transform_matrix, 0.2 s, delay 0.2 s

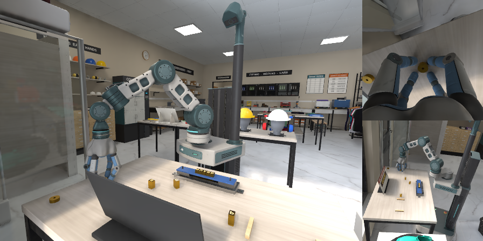R 601 19 18, 0 0 -100, -72 70 0, 40, tips 0 -29 157, 30 0 157, 0 29 157, -30 0 157. Base. Camera 765 706 324, -62 -77 -12, -78 63 1
matrix: -0.697 -0.717 0.002 0.601 -0.717 0.697 0.000 0.019 -0.001 -0.002 -1.000 0.018; gripper: 0.040; thumb: 0.000 -0.029 0.157; index: 0.030 0.000 0.157; middle: 0.000 0.029 0.157; ring: -0.030 0.000 0.157
base: 0.000 0.000 0.000

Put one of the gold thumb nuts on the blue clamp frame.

matrix: -0.697 -0.717 0.003 0.601 -0.717 0.697 -0.001 0.019 -0.001 -0.003 -1.000 0.017; gripper: 0.029; thumb: 0.000 -0.023 0.157; index: 0.023 0.000 0.158; middle: 0.000 0.023 0.158; ring: -0.023 0.000 0.158
